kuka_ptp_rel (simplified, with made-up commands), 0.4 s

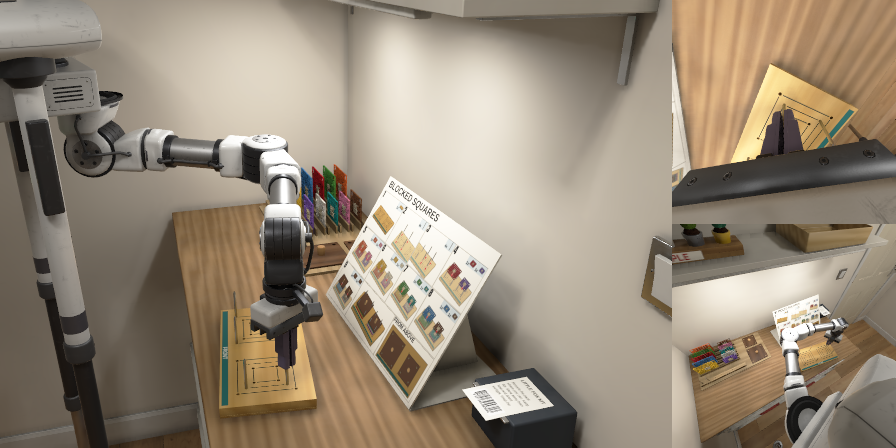R joints 33 88 93 85 91 87 -44, 384 -560 73, 0 1 -100, -96 -27 0, 3. Torso joints 651. Base. Camera -34 -1385 702, 49 78 -38, 85 -53 0

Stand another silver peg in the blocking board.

PTP_REL {A1 0.03, A2 -0.35, A3 0.37, A4 -0.08, A5 0.30, A6 -0.40, A7 0.02}
GRIP(0.2)
